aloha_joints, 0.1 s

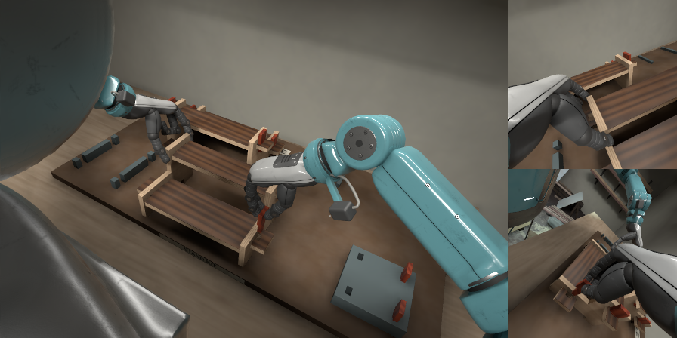R joints 77 44 -62 114 101 -70 -29, 408 -80 141, 0 9 -100, -7 99 9, 3, tips 15 37 124, 21 55 125, 4 54 126. L joints 114 63 -114 126 57 -42 90, 487 169 123, 1 -47 -88, -100 -2 0, 46, tips 15 -4 124, 16 -85 125, 7 -45 62. Torso joints 296. Camera 67 -211 547, 69 32 -65, 48 -87 8
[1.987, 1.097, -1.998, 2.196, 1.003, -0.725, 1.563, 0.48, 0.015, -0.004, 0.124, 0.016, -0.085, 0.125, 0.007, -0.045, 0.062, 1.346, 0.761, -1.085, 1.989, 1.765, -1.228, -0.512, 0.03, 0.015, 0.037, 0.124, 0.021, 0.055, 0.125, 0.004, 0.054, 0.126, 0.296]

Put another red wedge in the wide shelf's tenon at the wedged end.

[1.976, 1.094, -2.002, 2.196, 0.988, -0.726, 1.574, 0.32, 0.015, -0.034, 0.122, 0.018, -0.056, 0.120, 0.007, -0.045, 0.062, 1.340, 0.765, -1.086, 1.991, 1.762, -1.225, -0.523, 0.00, 0.016, 0.052, 0.118, 0.020, 0.046, 0.121, 0.005, 0.048, 0.123, 0.296]
